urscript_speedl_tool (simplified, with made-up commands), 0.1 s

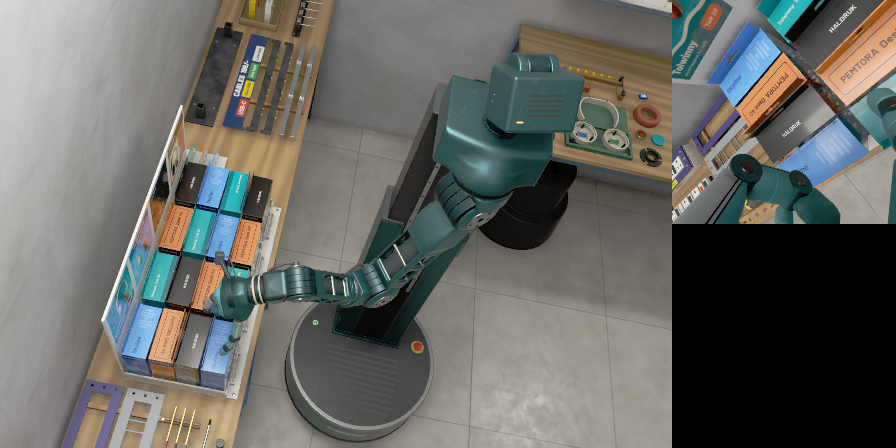R -74 1350 552, -53 85 -4, 85 53 8, 111, tips 0 27 101, 71 41 153, -71 41 153. Base. Camera 1594, 13 85 51, 99 -15 0

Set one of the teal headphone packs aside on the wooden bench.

speedl(in_tool([0.000, 0.000, 0.000, 0.00, 0.00, 0.00]), a=5)
rq_move(62)
set_thumb([0.000, 0.005, 0.011])
set_index([0.000, 0.000, 0.000])
set_middle([0.000, 0.000, 0.000])
set_base([-0.245, 0.000, 0.02])
